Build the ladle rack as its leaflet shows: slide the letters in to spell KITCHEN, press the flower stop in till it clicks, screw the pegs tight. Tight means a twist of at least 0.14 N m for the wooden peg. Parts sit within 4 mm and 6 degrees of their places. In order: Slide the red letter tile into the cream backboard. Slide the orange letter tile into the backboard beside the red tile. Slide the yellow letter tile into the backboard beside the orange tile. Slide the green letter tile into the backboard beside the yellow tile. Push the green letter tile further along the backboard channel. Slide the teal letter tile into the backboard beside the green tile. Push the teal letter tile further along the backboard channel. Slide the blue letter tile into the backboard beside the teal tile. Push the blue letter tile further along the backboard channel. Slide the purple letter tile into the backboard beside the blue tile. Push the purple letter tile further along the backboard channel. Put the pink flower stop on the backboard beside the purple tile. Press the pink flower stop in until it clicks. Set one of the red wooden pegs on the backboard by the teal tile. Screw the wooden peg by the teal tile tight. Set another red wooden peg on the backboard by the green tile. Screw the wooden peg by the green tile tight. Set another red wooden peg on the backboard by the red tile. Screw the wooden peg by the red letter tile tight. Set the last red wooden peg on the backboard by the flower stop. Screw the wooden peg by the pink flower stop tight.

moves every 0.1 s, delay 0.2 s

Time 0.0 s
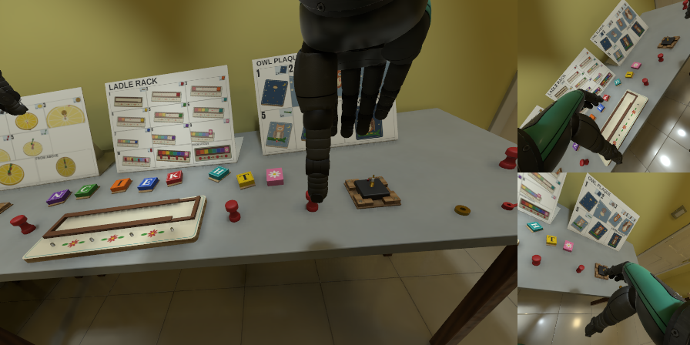C534 R515526292500600501540499592096t515488623i521606624m504606625r487607622l472604602e583490235 L415509300500600499460499408096t515512623i521394624m504394625r487393622l472396602e375533250 E525517

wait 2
Li501500500r500511501l500502501
Li502500500m501500500r500542494l502524507
Lm502500500r502564467l506554496
Li502500500r503553448l507562468
Lr502525453l504539454
Ll501512464
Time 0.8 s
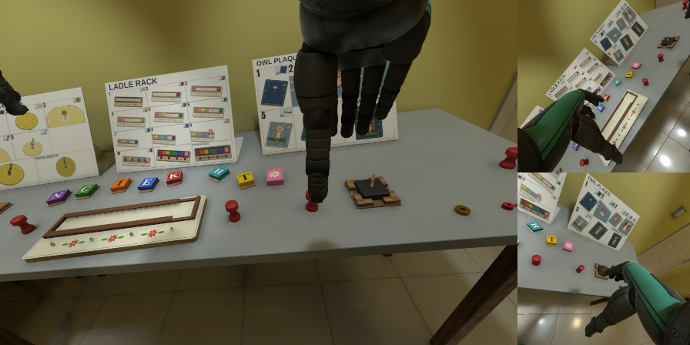C534 R515526292500600501540499592096t515488623i521606624m504606625r487607622l472604602e583490235 L415509300500600499460499408096t515512623i523394624m505394625r488448604l476435606e375533250 E525517

Ll501500485
Lr500499497l501500497
L503504503500502500500r500500498l501500498
L508511507500504500500i500502501l500500497e499505497
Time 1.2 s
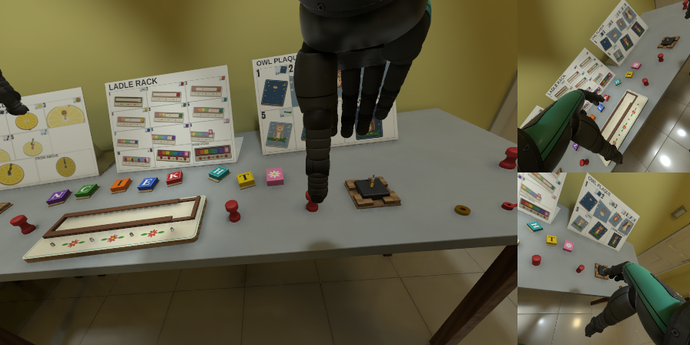C534 R515526292500600501540499592096t515488623i521606624m504606625r487607622l472604602e583490235 L415509300500600499460499408096t515512623i524395624m506394625r490460568l478461563e375533250 E525517

L514520512500507500500t500494501i500509501m500506500e499510498
L520527517501509500500t500489501i500514501m500512500e500511500
L523531520501510500500t500489501i500512500m500512500e500512500
L524532520500511500500t500488500i500510499m500512500
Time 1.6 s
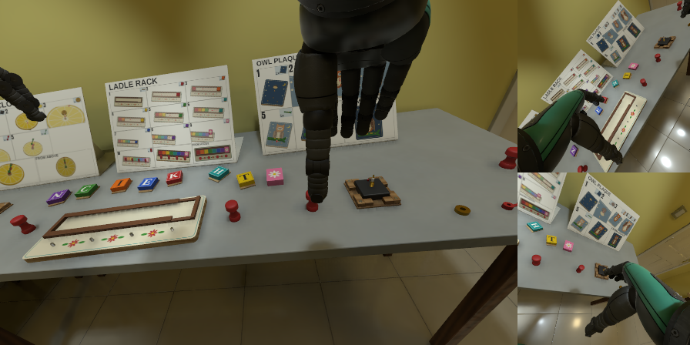C534 R515526292500600501540499592096t515488623i521606624m504606625r487607622l472604602e583490235 L420515303500600499454499411095t515509624i524401626m506397625r490460566l478461560e375536249 E525517

L522530519500511500500t500489500i500504500m500510500
L520528518501510500500t500494500i500504500m500505500
R500499499 L517523515501508499500m501500500e500506502
L513517511501506499500t500493500i500505500m500502500r500499499l501500499
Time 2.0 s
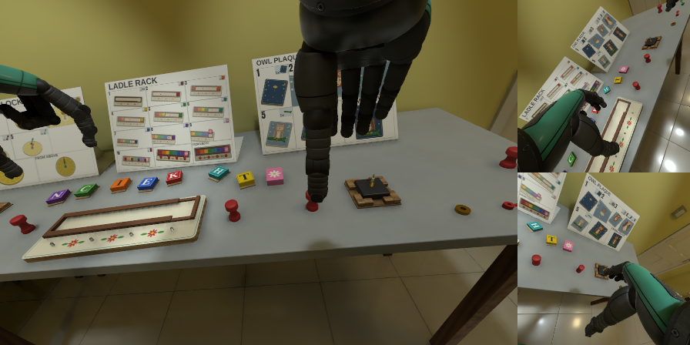C534 R515526292500600501540499592096t515488623i521606624m504606625r487607622l472604602e583490235 L429528311499600499441499420067t515494624i524412625m506412625r490460566l478461560e375538249 E525517

L508510507t500498500i500501500r500499500
L503505503500501500500t500494500i500503500m500504500
Lt500502500i500499500m500501500
Li500499500
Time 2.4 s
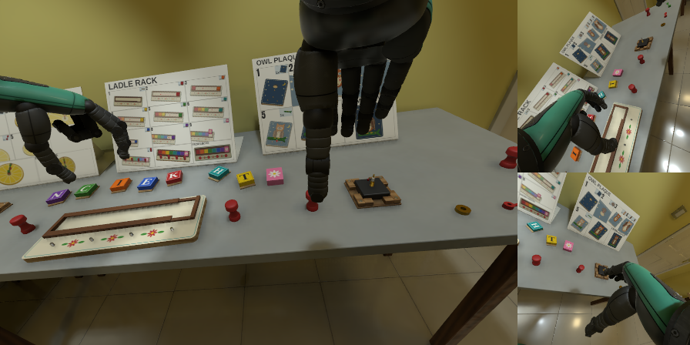C534 R515526292500600501540499592096t515488623i521606624m504606625r487607622l472604602e583490235 L434534315500600500435500424060t515490624i524416625m506414625r490460566l479461559e375539250 E525517

hold
hold
Re501500500 Le502507506
Le504511510
Le504511510
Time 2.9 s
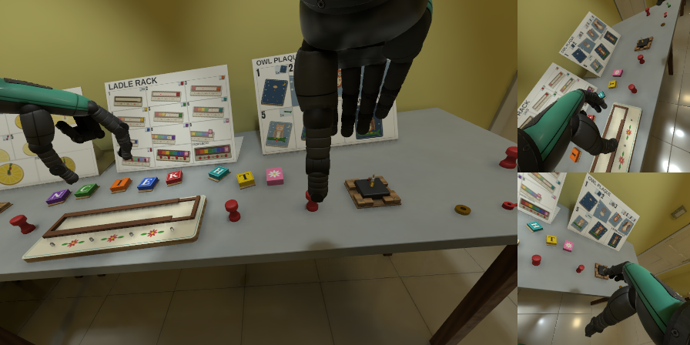C534 R515526292500600501540499592096t515488623i521606624m504606625r487607622l472604602e583490235 L434534316500600500435500424062t515491624i524415625m506415625r490459566l479461559e376540251 E525517

L499500500e503511508
Le504508509
Le504509509
Le504509509
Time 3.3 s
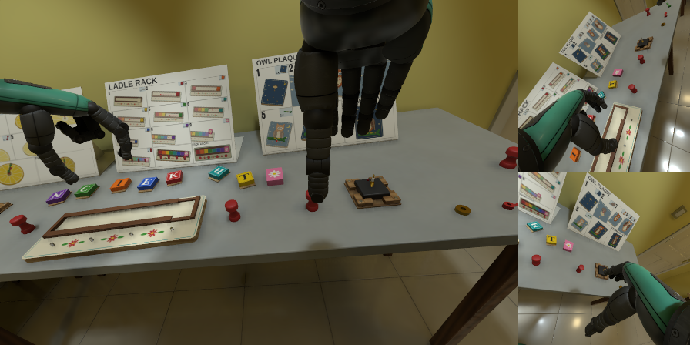C534 R515526292500600501540499592096t515488623i521606624m504606625r487607622l472604602e583490235 L434535316500600500435500424062t515492624i524415625m506415625r490459566l479461559e377545255 E525517

Le504510509
Le505509510
Le506509511
L499500499e506509510
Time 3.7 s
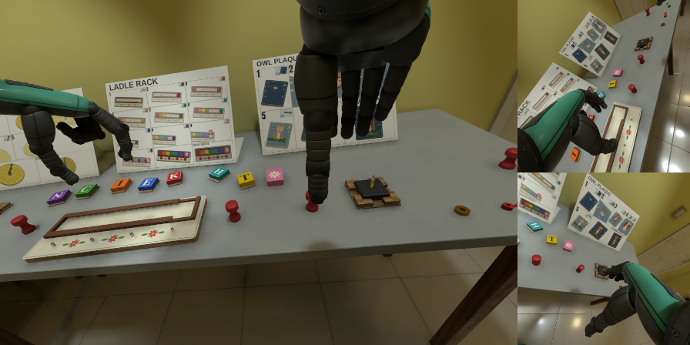C534 R515526292500600501540499592096t515488623i521606624m504606625r487607622l472604602e583490235 L434534316500600500435500424062t515492624i524415625m506415625r490459566l479461559e379548259 E525517

Le507510511
Le507510511
Le508509512
L499500499e509510512
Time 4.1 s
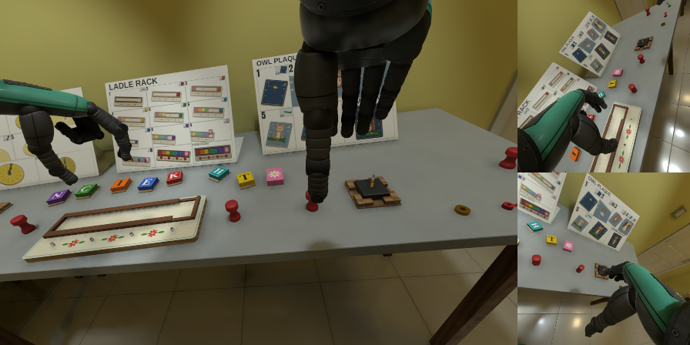C534 R515526292500600501540499592096t515488623i521606624m504606625r487607622l472604602e583490235 L434534316500600500434500425062t515492624i524415625m506415625r490459566l479461559e382552263 E525517

Le509509512
hold
hold
hold
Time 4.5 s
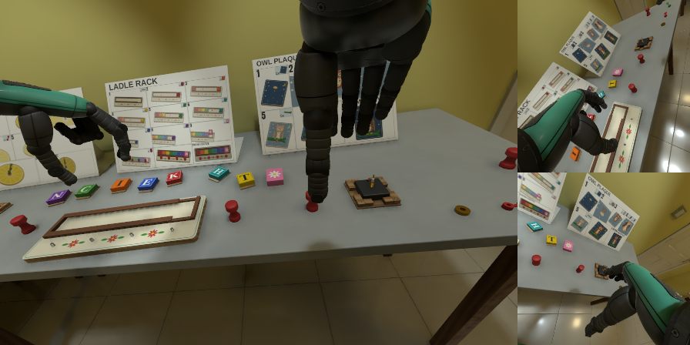C534 R515526292500600501540499592096t515488623i521606624m504606625r487607622l472604602e583490236 L434534316500600500434500425062t515492624i524415625m506415625r490459566l479461559e385556267 E525517

hold
R500498499 L500498500
R499493499e500497501 L500493499e502496501
R499485498501500500500e499492501 L500486498e502489500
R499477497e498484498 L499477497501499500500e501480497
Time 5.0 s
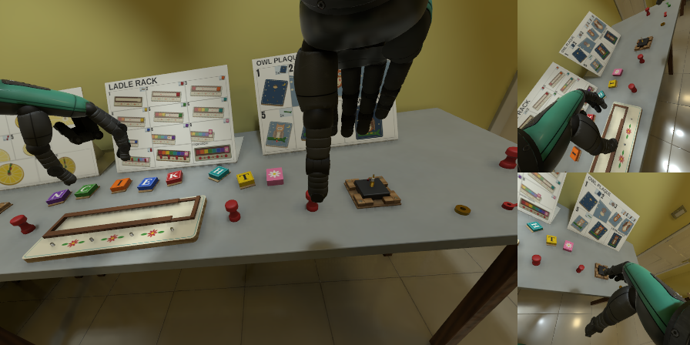C534 R515526292500600501540499592096t515488623i521606624m504606625r487607622l472604602e583490236 L434534316500600500434500425062t515492624i524415625m506415625r490459566l479461559e385555268 E525517

R499474497e497481497 L499473497e499474496
R499471499e496479496 L499470498e498470496
R500475500e497480496 L500475500e498473495
R501477500e497479495 L500477501e498475494
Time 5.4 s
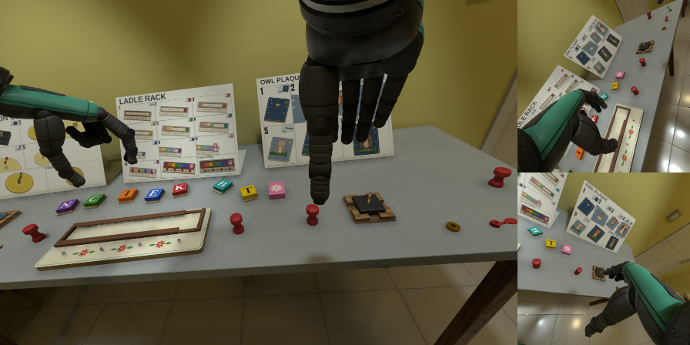C531 R517527296500600502540498592096t515488623i521606624m504606625r487607622l472604602e584494239 L436536320500600501434501425062t515492624i524415625m506415625r490459566l479461559e387556273 E525517

R501479500e497478494 L500478501e499476494
R500478500e497478494 L500478500e499476494
R500478500e497479495 L500478500e499476494
R500479501e497479495 L500479500e499476494
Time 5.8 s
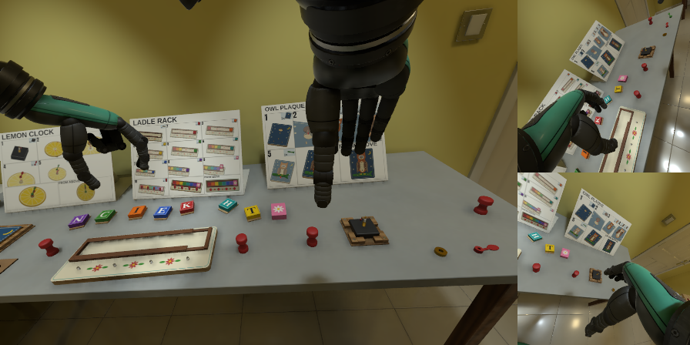C528 R520530302500600501541499591096t515488623i521606624m504606625r487607622l472604602e586498242 L439539327500600501434501425062t515492624i524415625m506415625r490459566l479461559e389558276 E525517

R501479501e497479495 L501479501e499476495
R501480501e497481496 L501480501e499476496
R501484501e498484497 L501483502500500500500e500480496
R501490502499500500500e499487499 L500490502e502487496
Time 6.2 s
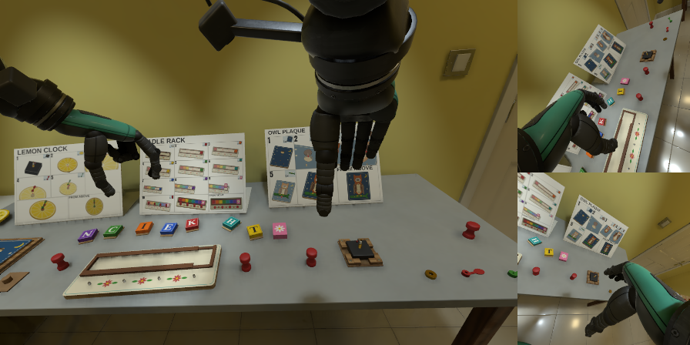C525 R522534307500600501541499591096t515488623i521606624m504606625r487607622l472604602e587502245 L442542332500600501434501425062t515492624i524415625m506415625r490459566l479461559e391560280 E525517

R501497502e500495500 L500497501499500500500e502495498
hold
L501501500
hold
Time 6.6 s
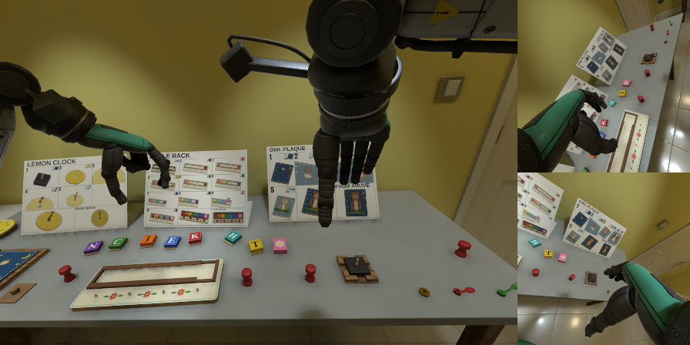C524 R524538311500600500541500591096t515488623i521606624m504606625r487607622l472604602e588507248 L444547336500600500433500425062t515492624i524415625m506415625r490459566l479461559e393565283 E525517

hold
B501501502
B504503511
B509508526
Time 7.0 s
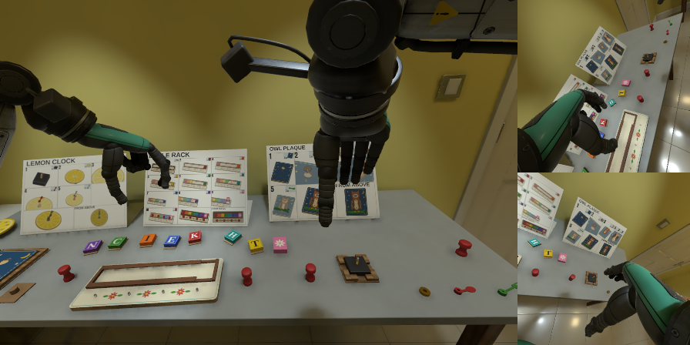C524 R524538311500600500541500591096t515488623i521606624m504606625r487607622l472604602e588506248 L444546336500600500433500425062t515492624i524415625m506415625r490459566l479461559e393564282 E525517

B514513543
B518517556
B521520566
B523522572
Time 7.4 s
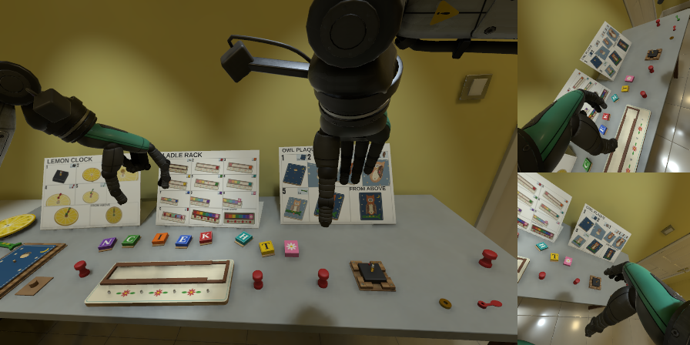C524 R524538311500600501541500591096t515488623i521606624m504606625r487607622l472604602e586506252 L443546336500600500433500425062t515492624i524415625m506415625r490459566l479461559e390564282 E525517

R499499499 B524522573
B522521568
B519518559
B515514547
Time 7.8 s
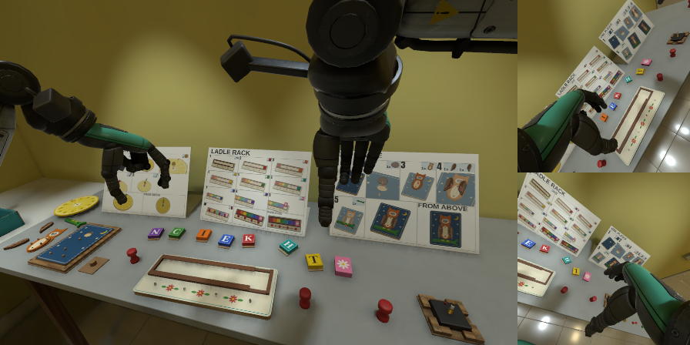C524 R524538311500600500541500591096t515488623i521606624m504606625r487607622l472604602e587506251 L444546336500600500433500425062t515492624i524415625m506415625r490459566l479461559e391564281 E525517

B511509532
hold
hold
hold
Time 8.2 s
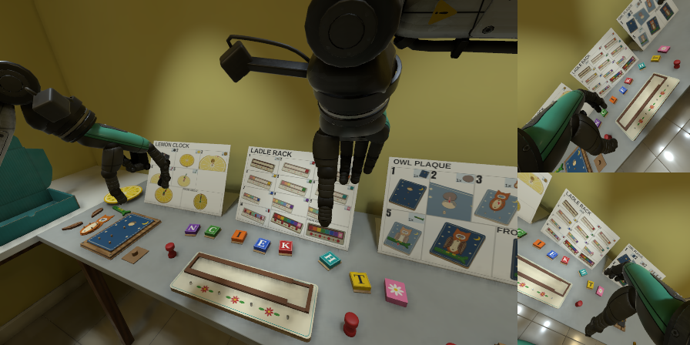C524 R524538311500600500541500591096t515488623i521606624m504606625r487607622l472604602e588506247 L444546336500600499433500425062t515492624i524415625m506415625r490459566l479461559e393564282 E525517

hold
L499500501
hold
hold
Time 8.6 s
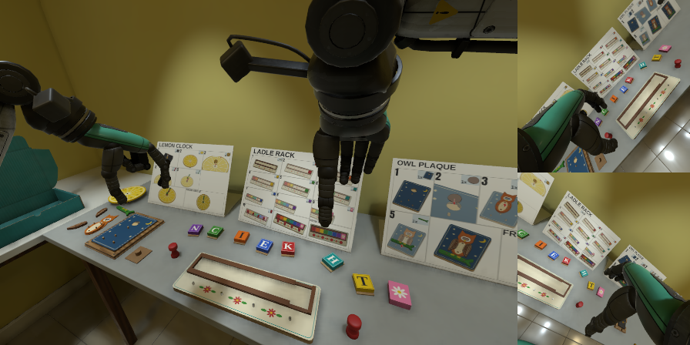C524 R524538311500600500541500591096t515488623i521606624m504606625r487607622l472604602e588506248 L444546336500600500433500425062t515492624i524415625m506415625r490459566l479461559e393564283 E525517

hold
hold
hold
hold
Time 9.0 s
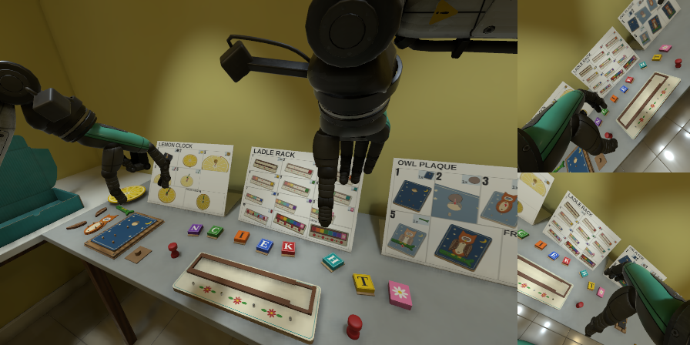C524 R524538311500600500541500591096t515488623i521606624m504606625r487607622l472604602e588506248 L444546336500600500433500425062t515492624i524415625m506415625r490459566l479461559e393564282 E525517

E493508
E474528
E453551
E443562
E454550
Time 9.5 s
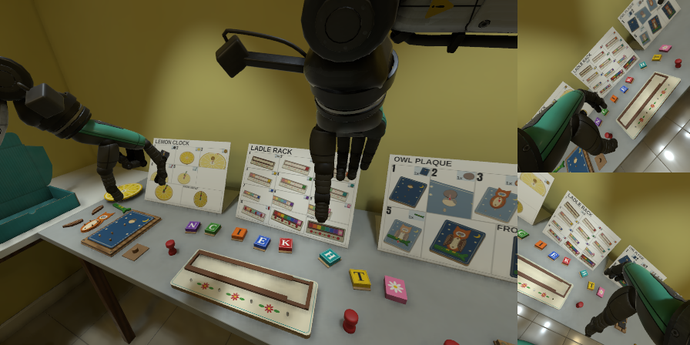C527 R520536312500600500537500593096t515488623i521606624m504606625r487607622l472604602e587505252 L438544333500600500437500422062t515492624i524415625m506415625r490459566l479461559e390563277 E522520

hold
hold
hold
hold
